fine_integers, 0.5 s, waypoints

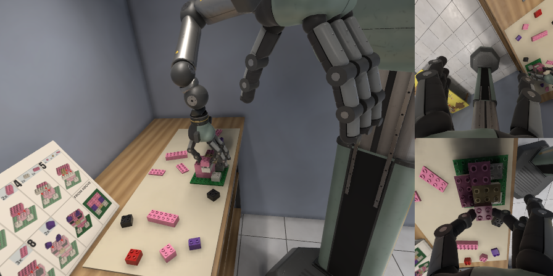R 289 -391 101, -1 0 -100, -61 79 1, 24, tips 0 -22 144, 23 79 145, 0 20 146, -23 78 145. L 440 51 452, 0 0 -100, 0 -100 0, 126, tips 0 76 145, 23 -74 147, 0 -74 147, -23 -74 147. Base. Camera 673 204 555, -50 -73 -46, -79 60 -11
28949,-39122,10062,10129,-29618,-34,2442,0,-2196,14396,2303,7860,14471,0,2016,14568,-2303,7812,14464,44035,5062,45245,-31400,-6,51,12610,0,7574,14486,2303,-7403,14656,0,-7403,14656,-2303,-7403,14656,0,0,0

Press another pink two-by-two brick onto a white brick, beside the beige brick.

28794,-39183,9172,10147,-29657,-201,930,0,886,12852,2303,7868,14455,0,-2466,11791,-2303,7817,14458,44018,5044,45251,-31405,-5,62,12610,0,7574,14486,2303,-7403,14656,0,-7403,14656,-2303,-7403,14656,-4,-5,4
